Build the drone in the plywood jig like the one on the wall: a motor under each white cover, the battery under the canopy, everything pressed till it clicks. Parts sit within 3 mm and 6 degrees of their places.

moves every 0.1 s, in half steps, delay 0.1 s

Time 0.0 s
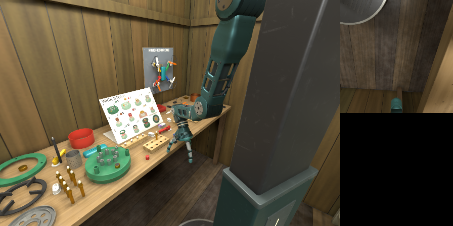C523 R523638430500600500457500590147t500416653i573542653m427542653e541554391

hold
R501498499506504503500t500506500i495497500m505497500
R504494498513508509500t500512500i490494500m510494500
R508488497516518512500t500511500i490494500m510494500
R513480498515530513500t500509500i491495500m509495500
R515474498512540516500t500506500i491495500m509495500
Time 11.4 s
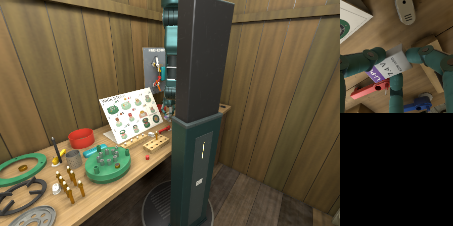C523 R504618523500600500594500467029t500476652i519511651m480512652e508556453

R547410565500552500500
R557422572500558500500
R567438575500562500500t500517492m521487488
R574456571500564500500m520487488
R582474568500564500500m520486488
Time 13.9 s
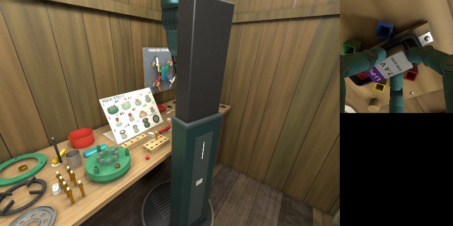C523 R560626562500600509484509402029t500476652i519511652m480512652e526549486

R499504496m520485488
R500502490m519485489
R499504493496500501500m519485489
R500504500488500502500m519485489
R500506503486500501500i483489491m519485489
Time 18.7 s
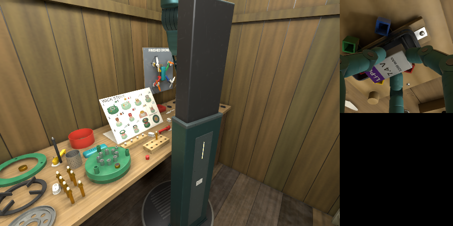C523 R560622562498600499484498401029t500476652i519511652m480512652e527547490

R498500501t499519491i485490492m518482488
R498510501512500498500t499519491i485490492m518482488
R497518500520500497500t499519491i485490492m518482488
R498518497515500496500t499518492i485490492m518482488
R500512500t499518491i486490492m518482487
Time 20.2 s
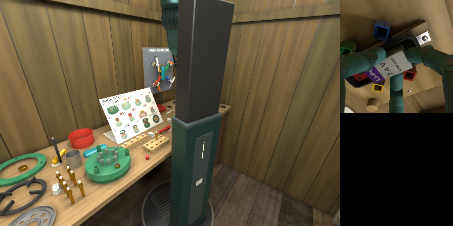C523 R560627562499600500484499401029t500476651i519511652m480512651e528546491

R500506500498500501500t499517493i486490493m517482489
Rt499517493i486490493m517482489
Rt499517493i486490493m517481489
R500504500t499517493i486490493m517481489
R500496500t499517493i486490493m517481489
R500486500t499517493i486490493m518481488
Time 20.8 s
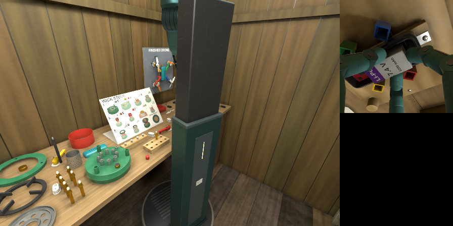C523 R560627562498600499484499401029t500476652i519511652m480512652e528546491

R498478501t499520491i486490493m518481488
R498478501t499520491i486490493m518481488
R499486498t499518491i487490493m518481488
Rt499517492i487490493m518481488
Rt499518492i487490493m518481488
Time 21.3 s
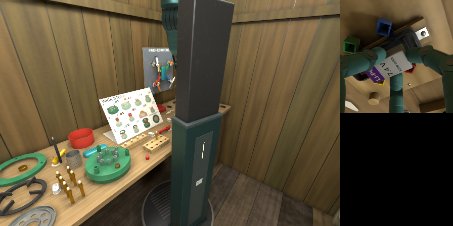C523 R560622562498600499484498401029t500476652i519511652m480512652e527547490

Rt499518492i487490493m518481488
Rt499518492i487490493m518481488
Rt499518492i487490493m518481488
R500504500506498498500t499518492i487490493m518481488
R500514500518498496500t499518492i487490493m517481488
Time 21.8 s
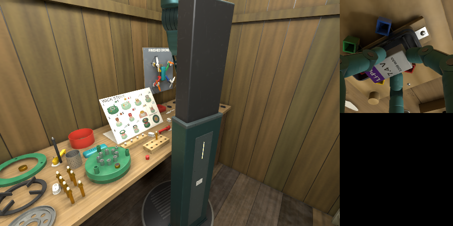C523 R560623563498600499485499401029t500476652i519511652m480512652e527547489

R502518499519500498500t499518492i487490493m517481488
R500516497t499518491i487490493m517481488
R500512500502500499500t499518491i487490493m517480488
R498508501502500499500t499518491i487490493m517480488
R499504498t499518492i487490493m517480488
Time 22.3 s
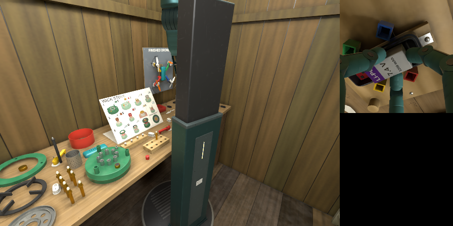C523 R560626563500600509485509402029t500476652i519511652m480512652e526549486

R500502490t499517492i487490493m516481489
R500504490496500501500t499517492i487490493m516481489
R499504496491500502500t499518492i487490493m516481489
R498506501487500503500t499518492i488490493m516481489
R501506504486500501500t499518492i488490493m516481489
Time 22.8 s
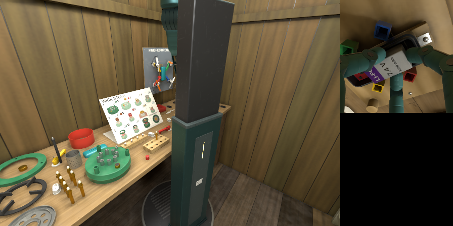C523 R560627562499600506485506401029t500476652i519511652m480511651e527548488

R501506504488500502500t499518492i488490494m516481490
Rt499518491i488490494m516481489
Rt499517492i488490494m516481489
Rt499517492i488490494m517480488
Rt499517493i488490494m516481489
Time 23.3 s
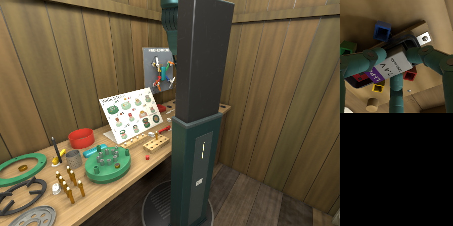C523 R560627562499600500485499401029t500476651i519511652m480512652e528546491

R500500500t499517493i488490494m516481489
R500492500t499517493i488490494m516481489
R500482500t499519492i488490494m517480488
R498476501t499520491i488490494m517480488
R500480500t499519491i488490494m517480488
R500490500t499518492i488490494m517480488
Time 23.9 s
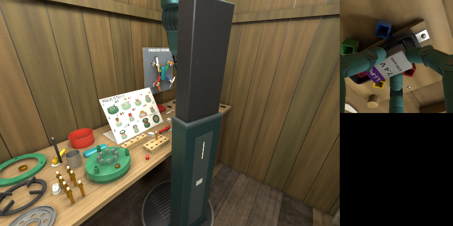C523 R560623562498600499485499401029t500476652i519511652m480512652e527547490

Rt499518492i488490494m517480488
Rt499518492i488490494m517480488
Rt499518492i488490494m517480488
Rt499518492i488490494m517480488
R500500500502500499500t499518491i488490494m517480488
